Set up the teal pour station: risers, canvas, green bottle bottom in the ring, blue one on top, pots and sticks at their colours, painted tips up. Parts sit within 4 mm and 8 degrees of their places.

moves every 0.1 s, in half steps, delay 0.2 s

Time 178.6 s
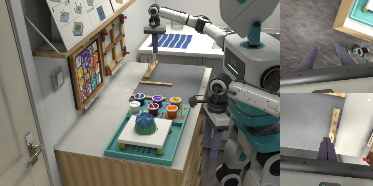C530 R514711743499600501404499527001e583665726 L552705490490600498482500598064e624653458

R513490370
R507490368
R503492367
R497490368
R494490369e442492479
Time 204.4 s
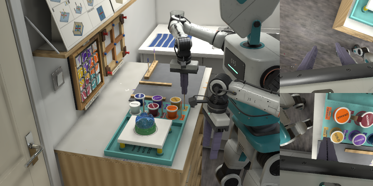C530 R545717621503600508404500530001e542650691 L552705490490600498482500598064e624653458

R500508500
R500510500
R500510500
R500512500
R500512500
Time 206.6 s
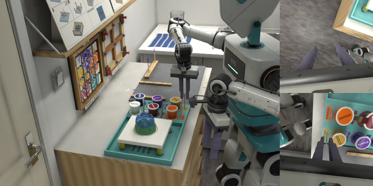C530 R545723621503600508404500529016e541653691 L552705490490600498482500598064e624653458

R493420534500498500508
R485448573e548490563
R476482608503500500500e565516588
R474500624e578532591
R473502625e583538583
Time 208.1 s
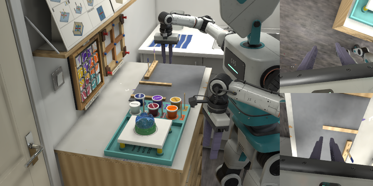C530 R528708700503599510404500528024e587665728 L552705490490599498482500598064e624653458

R472502627
R472502627504500501500
R470502626
R469502625507498500500
R470502626
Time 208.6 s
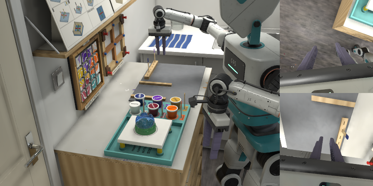C530 R522708731504599510404501528024e590666728 L552705490490599498482500598064e624653458

R471502621e449480482
R473504608e444472475
R476504593e437474471
R483508569
R487516542507498500500
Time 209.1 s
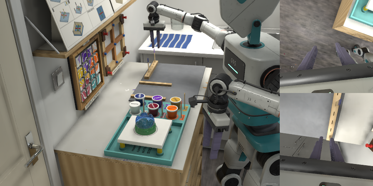C530 R515709763504599511404501527024e578661724 L552705490490599498482500598064e624653458

R490512525
R495506511
R497502505
hold
hold
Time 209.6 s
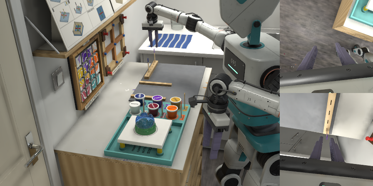C530 R512712774504599514404500526024e569659720 L552705490490599498482500598064e624653458

hold
R500518500
R503536500
R502544501
R500540500
R498528499
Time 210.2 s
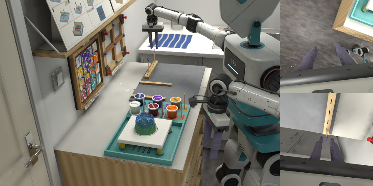C530 R512716774504599515404500526024e570661720 L552705490490600498482500598064e624653458

R498516499500502500476
hold
hold
hold
hold
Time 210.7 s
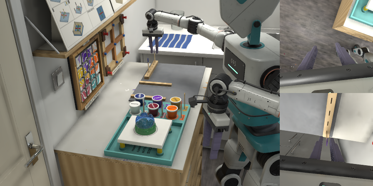C530 R512722774504599515404500527024e571663721 L552705490490600498482500598064e624653458

hold
R498498499
R498486499
R500472500
R499460502
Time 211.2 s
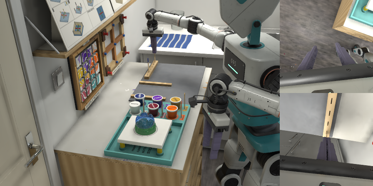C530 R512722774504599515404500527001e571663721 L552705490490600498482500598064e624653458

R498458496
R496470475500500500500
R491486450
R489492419
R489492394
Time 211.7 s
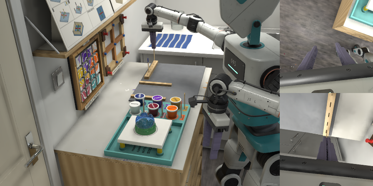C530 R512713771504599515404500527001e571660721 L552705490490600498482500598064e624653458

R492492382
R497492376
R501492374
R504490373
R509490372e493492495
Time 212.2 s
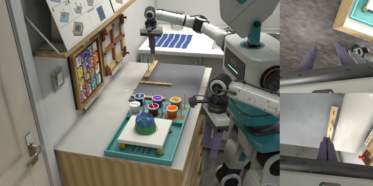C530 R509710740503599516404499527001e579663725 L552705490490600498482500598064e624653458

R512490372496502499500e489488495
R514492373
R515492374
R515492374
R515490374
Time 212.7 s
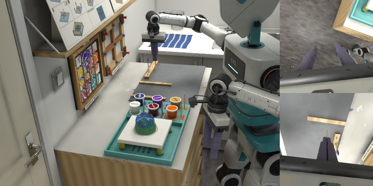C530 R512708706503599515404499528001e578662724 L552705490490600498482500598064e624653458

R517490372e447476468
R517490372498502499500
R517490372498502499500
R517492372e436468445
R517490372e439458437
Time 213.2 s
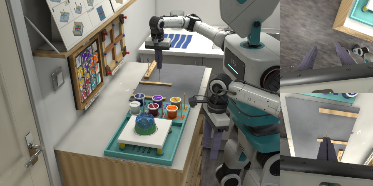C530 R517705672503599515404499529001e565657717 L552705490490600498482500598064e624653458

R515490374e443448428
R514494373e444452419
R511502380e447468419
R507534414e459496440
R503562451
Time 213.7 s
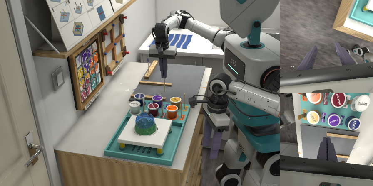C530 R521703637504599515404499529001e549646699 L552705490490600498482500598064e624653458

R501562481
R499546494
R498526499
R500510500
R500502500
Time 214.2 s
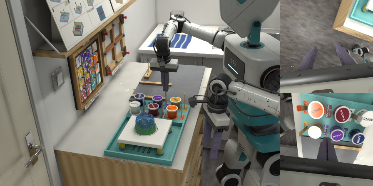C530 R522716628504599515404500529001e542649690 L552705490490600498482500598064e624653458

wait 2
R500502500
R500504503
R500506503
R500506500
R500508500
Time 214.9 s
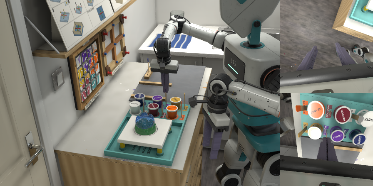C530 R522717628504599514404500529001e542650690 L552705490490600498482500598064e624653458

R500510500
R500512500
R500516500
R500500500
hold
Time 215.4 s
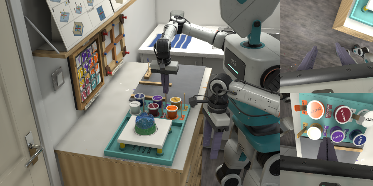C530 R522718628504599514404499529001e541650690 L552705490490599498482500598064e624653458

hold
hold
hold
hold
R500496500500502500500
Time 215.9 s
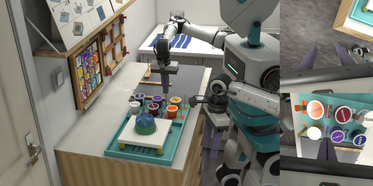C530 R522718628504599514404500529001e541651690 L552705490490600498482500598064e624653458

R500492500
R500492500
hold
hold
hold
hold
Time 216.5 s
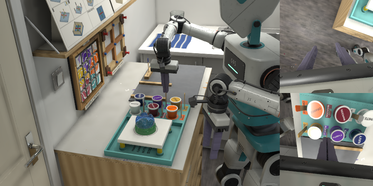C530 R522717628504599514404500530001e542650690 L552705490490600498482500598064e624653458

hold
R501502498
R501504498
R500508500
R500510500
R500512500
R500512500
R502512501
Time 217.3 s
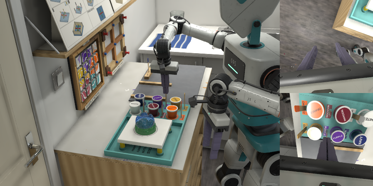C530 R522719628504599514404500530001e541651690 L552705490490600498482500598064e624653458

R500510500
R500510500
R500512500
R500512500
R500510500
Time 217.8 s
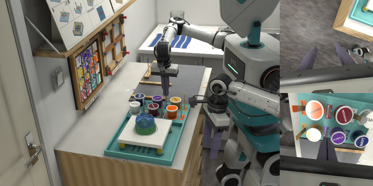C530 R522722628504599514404500530001e541652690 L552705490490600498482500598064e624653458

R500506500
hold
hold
R500500500500500500515
hold
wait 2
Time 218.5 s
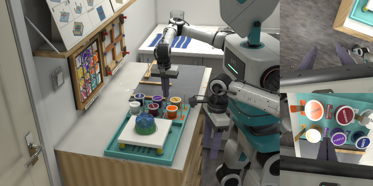C530 R522724628504599514404500530001e541653690 L552705490490600498482500598064e624653458

hold
hold
R500494500
R500474500
R498450503
R498426513
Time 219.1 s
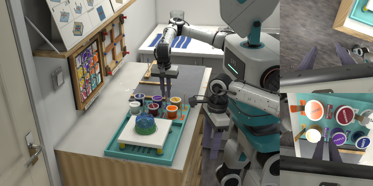C530 R522723628504599514404500530016e541653690 L552705490490600498482500598064e624653458

R494420533498500499508e525468527
R487448571494500501500e543488557
R481484604493500503500e559514583
R479502617493500503500
R478504619494500501500
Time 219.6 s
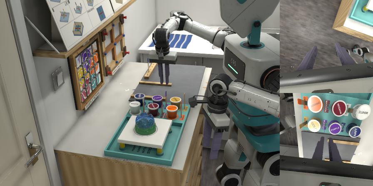C530 R520707636504599512404500530016e547648697 L552705490490600498482500598064e624653458

R477504616494498501500
R477502616493498503500
R479502617493500503500
R479504617493500503500
R477504616495498504500
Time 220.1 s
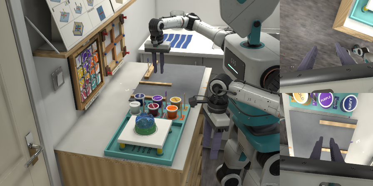C530 R514707668502600504404500529024e565656717 L552705490490600498482500598064e624653458

R477502616495498504500
R477502616494500501500
R477502616494500501500
R477502616495500504500
R477502613495498504500e501496498
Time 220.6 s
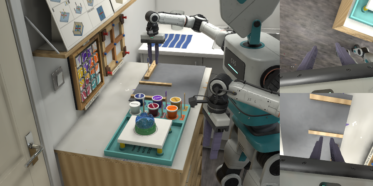C530 R509708700500600497404501528024e577661724 L552705490490599498482500598064e624653458

R478504604495498504500e489488495
R479506588498500503500
R485512563499500502500
R491514537
R493510517
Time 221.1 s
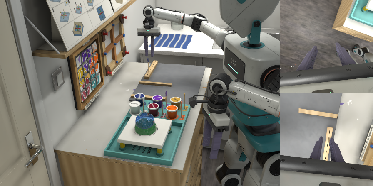C530 R503709730498600491404501528024e576660724 L552705490490599498482500598064e624653458

R495506504502500501500
R497502500
hold
R500500500
hold
